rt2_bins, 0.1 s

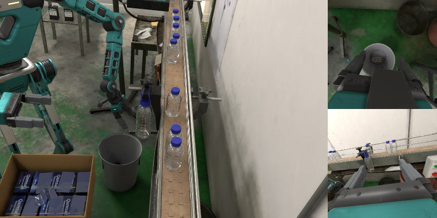R 471 -64 906, 63 77 -9, 77 -64 0, 94. L 312 398 496, 39 26 -88, 56 -83 0, 92. Camera 1184 -328 1535, -51 57 -64, 69 72 10

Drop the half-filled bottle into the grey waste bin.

1 128 128 128 128 128 128 1 128 128 128 128 128 128 4
